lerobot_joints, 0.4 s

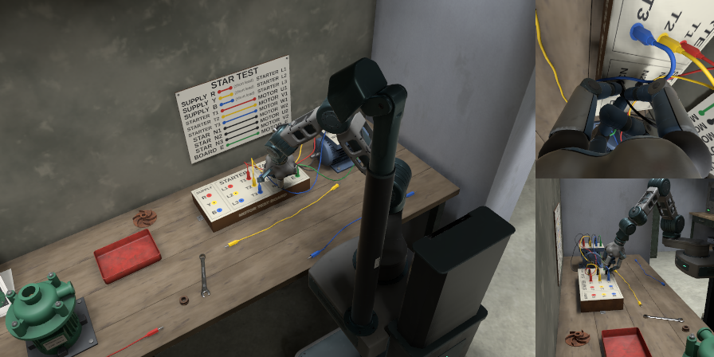R joints 42 -77 30 111 25 25 51, 599 20 859, 38 -20 -90, 79 -45 43, 0, tips 0 -20 158, 12 0 151, 0 -24 98, -7 0 149. Torso joints 570. Base. Camera -532 624 2006, 67 -32 -67, -49 -87 -7
{"j1.pos": 42.4, "j2.pos": -77.5, "j3.pos": 30.5, "j4.pos": 110.7, "j5.pos": 25.0, "j6.pos": 24.7, "j7.pos": 51.1, "grip.pos": 0, "thumb_x.pos": 0.0, "thumb_y.pos": -20.4, "thumb_z.pos": 158.2, "index_x.pos": 12.2, "index_y.pos": 0.0, "index_z.pos": 151.3, "middle_x.pos": 0.0, "middle_y.pos": -23.7, "middle_z.pos": 98.1, "ring_x.pos": -7.0, "ring_y.pos": 0.0, "ring_z.pos": 149.4, "t1.pos": 570.2, "forward.pos": 0.0, "left.pos": 0.0, "turn_left.pos": 0.0}

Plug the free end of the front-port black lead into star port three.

{"j1.pos": 42.1, "j2.pos": -77.2, "j3.pos": 31.3, "j4.pos": 110.4, "j5.pos": 24.9, "j6.pos": 24.6, "j7.pos": 51.1, "grip.pos": 0, "thumb_x.pos": 0.0, "thumb_y.pos": -33.3, "thumb_z.pos": 157.2, "index_x.pos": 19.2, "index_y.pos": 0.0, "index_z.pos": 150.5, "middle_x.pos": 0.0, "middle_y.pos": -23.9, "middle_z.pos": 97.9, "ring_x.pos": -14.5, "ring_y.pos": 0.0, "ring_z.pos": 149.7, "t1.pos": 570.3, "forward.pos": -0.1, "left.pos": 0.0, "turn_left.pos": 0.0}
